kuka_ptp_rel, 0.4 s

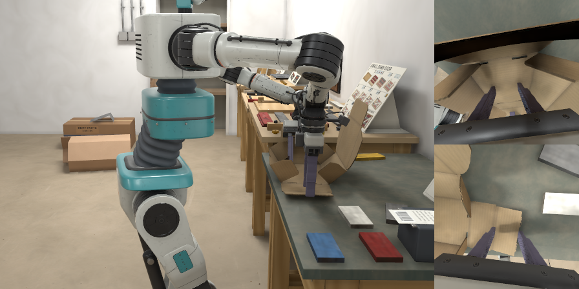R joints 89 53 -115 118 -103 66 -92, 373 -222 811, 1 3 -100, -36 -93 -3, 63. L joints 69 26 -92 71 -65 61 -80, 463 9 799, -23 -58 -78, 93 -37 0, 60. Torso joints 372. Base. Camera -198 -1328 1225, 26 94 -23, 96 -26 0

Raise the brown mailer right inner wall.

R: PTP_REL {A1 2.34, A2 -2.14, A3 2.50, A4 0.20, A5 3.54, A6 3.12, A7 1.30}
R: GRIP(60.4)
L: PTP_REL {A1 0.02, A2 -0.04, A3 0.03, A4 -0.10, A5 0.06, A6 0.09, A7 -0.04}
L: GRIP(60.4)
